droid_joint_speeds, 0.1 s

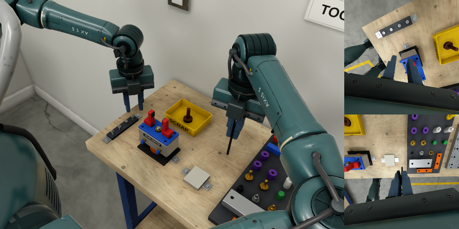R joints 106 39 -93 89 -77 98 -142, 496 -196 223, -2 0 -100, 20 -98 0, 4. L joints 109 27 -111 95 -73 78 -63, 469 101 144, -1 -1 -100, 81 -59 -1, 25. Torso joints 398. Base. Camera 57 -368 707, 56 45 -69, 64 -77 2

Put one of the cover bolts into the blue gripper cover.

[0.01, -0.01, 0.00, -0.02, 0.01, 0.01, -0.01, 1.00, -0.19, 0.35, -0.12, 0.22, -0.28, -0.09, -1.72, 0.78, -0.007, 0.000, 0.000, 0.00]
